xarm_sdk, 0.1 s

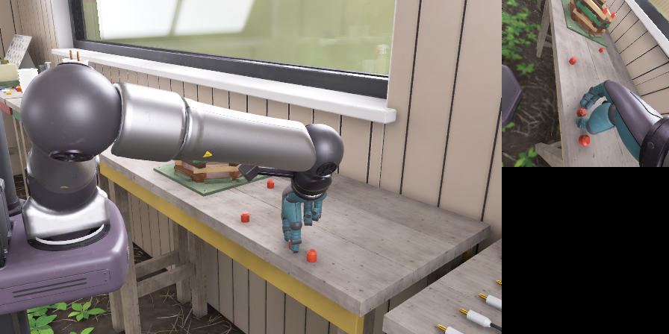R 443 -126 18, 0 0 -100, 31 95 0, 26, tips 15 27 125, 23 69 126, 5 68 126, -10 40 66, -22 39 60. Base. Camera 91 -819 422, 34 88 -32, 93 -36 -1
arm.set_servo_cartesian([442.8, -126.0, 17.7, 179.9, 0.1, 161.9])
arm.set_gripper_position(233)
arm.move_thumb(15.3, 27.0, 125.1)
arm.move_index(22.7, 68.7, 126.3)
arm.move_middle(5.3, 68.0, 126.2)
arm.move_ring(-10.0, 39.8, 66.3)
arm.move_little(-21.6, 39.2, 59.7)
base.move(0.0, 0.0, 0.0)

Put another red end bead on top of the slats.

arm.set_servo_cartesian([442.9, -126.0, 17.8, 179.9, 0.1, 161.9])
arm.set_gripper_position(90)
arm.move_thumb(16.8, 39.1, 123.4)
arm.move_index(22.2, 61.4, 124.5)
arm.move_middle(3.9, 61.4, 124.4)
arm.move_ring(-10.1, 40.4, 66.3)
arm.move_little(-21.4, 39.3, 59.7)
base.move(-0.1, 0.0, 0.0)
